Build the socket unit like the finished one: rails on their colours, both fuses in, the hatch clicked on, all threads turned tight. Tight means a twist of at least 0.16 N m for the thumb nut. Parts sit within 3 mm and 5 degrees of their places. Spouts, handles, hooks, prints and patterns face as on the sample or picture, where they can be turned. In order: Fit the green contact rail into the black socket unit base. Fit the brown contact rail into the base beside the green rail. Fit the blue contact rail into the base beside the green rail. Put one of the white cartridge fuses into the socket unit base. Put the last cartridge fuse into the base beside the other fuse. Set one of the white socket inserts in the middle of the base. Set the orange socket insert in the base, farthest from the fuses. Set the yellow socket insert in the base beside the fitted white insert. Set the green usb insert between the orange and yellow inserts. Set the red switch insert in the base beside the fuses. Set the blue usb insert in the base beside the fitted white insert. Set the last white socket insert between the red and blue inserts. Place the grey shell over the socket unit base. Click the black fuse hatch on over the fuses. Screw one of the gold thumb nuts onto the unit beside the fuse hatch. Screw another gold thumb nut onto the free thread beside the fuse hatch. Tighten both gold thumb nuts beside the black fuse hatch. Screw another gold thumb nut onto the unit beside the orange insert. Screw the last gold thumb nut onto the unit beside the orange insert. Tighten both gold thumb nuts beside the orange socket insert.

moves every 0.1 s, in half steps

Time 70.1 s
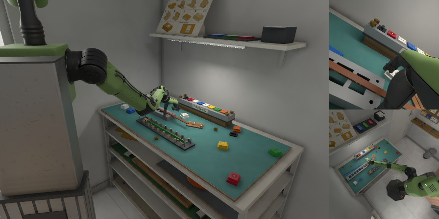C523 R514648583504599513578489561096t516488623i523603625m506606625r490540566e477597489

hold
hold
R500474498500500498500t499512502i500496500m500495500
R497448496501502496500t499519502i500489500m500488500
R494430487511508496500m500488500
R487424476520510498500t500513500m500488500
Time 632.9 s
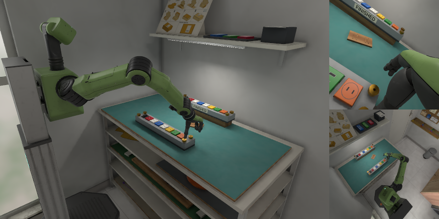C523 R539641499499600505573497568096t515489623i522602625m505600625r490541565e476546450

Rm501506500
hold
Rt500504501i500498500m500495500
R498506500498502500500t500511501i500490500m500488500
R498514502498502498500t500514501
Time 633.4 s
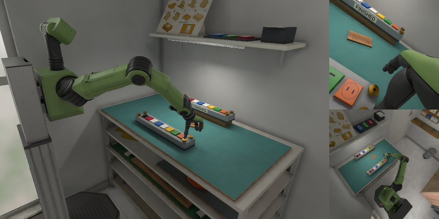C523 R539641499499600505574497568092t515493624i523598627m506600626r490541565e476546450

R497510505493496495500t500513501m500489500
R495504507491486494500t500512500i500493499m500488500
R495500507491482494500t500512500i500489500m500488500
R495500505491480494500t500511500i500489500m500488500
R495500505491480494500t500510500i500489500m500488500
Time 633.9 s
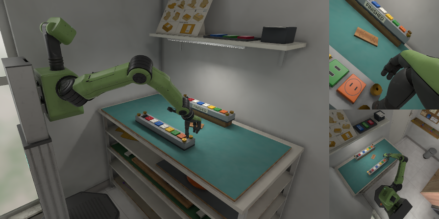C523 R538643500505600497565499576055t515512625i523582626m506582626r490541565e477545453

R495500505491482494500t500509500i500488500m500488500
R495500505491484496500t500509500i500489500m500495500
R497500505493486497500t500503500i500494500m500494500
R498498502496492499500t500503500i500497500
Rt500502499i500498499m500498499
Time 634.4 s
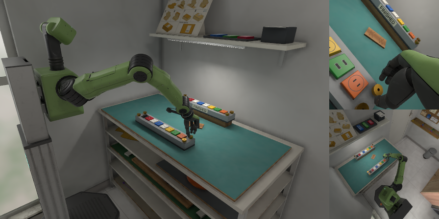C523 R538643501509599491554502584032t515522625i523569626m506569626r490541565e477544455

R500500500t501508499i500496499m500497499r500500499
Rt500502500i500499500m500499500r500500501
Rt500505499i500497500m500496499r500500499
R498506500500504500500t500498500i500502500m500501500r500500501
R498512500500508498500t500498500i500502500
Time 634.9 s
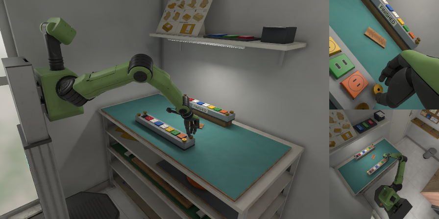C523 R538643501509599491555502583023t515528624i523566625m506566624r490541565e477545455

R498514500500510498500
R500514500500510500500
R500512500500508500500
R500510500500506498500
R498506500500504498500
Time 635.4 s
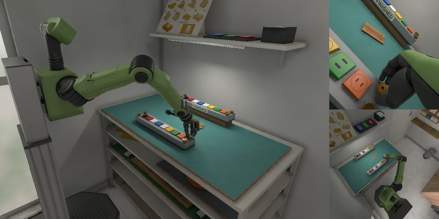C523 R538647501509599491562502579028t515525624i523568625m506568625r490541566e478546457

hold
hold
R500498500
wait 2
Rt500504500i500496500m500496500
hold
Rt500504500i500496500m500496500
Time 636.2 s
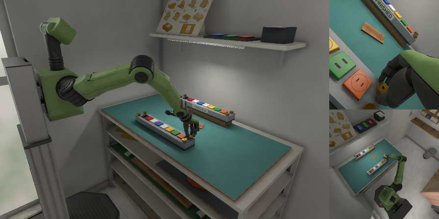C523 R538647501510599491562501578023t515528624i523565625m506565625r490541566e478546457

Rt500504500i500496500m500496500
Rt500499500i500496500m500496500
Rt500498500i500501500m500498500
Rt501514496i499494498m500495498r500500499
Rt503530489i498486495m500488494r500500497
Rt503531488i498485495m500487494
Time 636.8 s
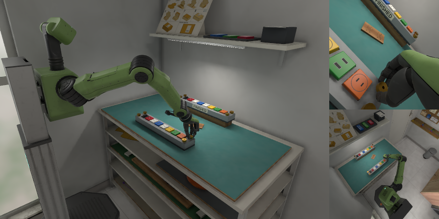C523 R537647500510599491562501578017t515531624i524563625m506562625r490541564e478546457

Rt503526490i498487495m499488494r500500497
Rt503526490i498486495m499487494r500500497
hold
Rt503527489r500500497
hold
Rt504529488i497486495m500486494r500501497
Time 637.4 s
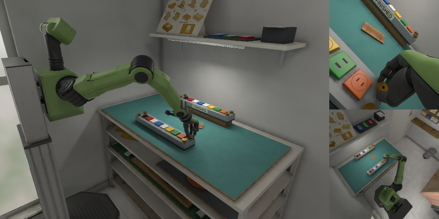C523 R537647500510599491562501578016t515531624i525562625m506562624r490541559e478546457

Rr500501497
R500500500500502502500t504530487i496485494m500485493
R502500500507514507500t504531487r500501498
R504500497514526512500t505532486i497484494
R506500497517530513500t506536483i497482493m499483491r500501499
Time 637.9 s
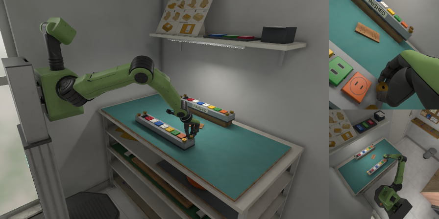C523 R538647500503600497572500570016t514531624i525562625m507562625r490542556e478546456

R504500497517530515500t506537482i497481493m499482491
R504500497517530515500t507537482
R504500497517530513500
R501500496517530513500
R501502496517530515500
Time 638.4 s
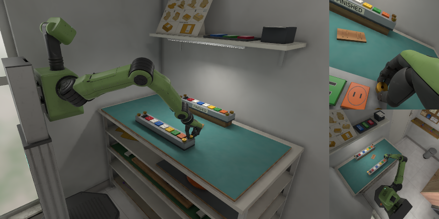C523 R538647500491599514588502547015t512531624i525561625m510562624r490543556e478548454

R502502498517530515500
R502502498515526514500t512537482
R502502498510516508500
hold
Rt514537481m495481490
